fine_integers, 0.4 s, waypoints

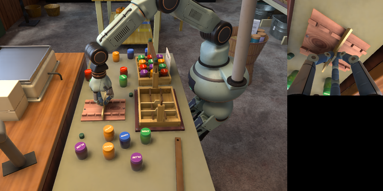R 536 278 50, 1 0 -100, 100 1 1, 2, tips 0 -12 146, 5 4 146, -7 4 145. Base. Camera 388 1062 715, -4 -78 -63, -100 4 1
53630,27838,4959,22098,22292,107,160,0,-1177,14626,516,434,14586,-650,447,14525,0,0,0

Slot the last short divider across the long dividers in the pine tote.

53620,27839,5350,22095,22293,109,2095,0,1133,13180,-1926,-1178,12459,1806,-1079,12416,3,-2,0
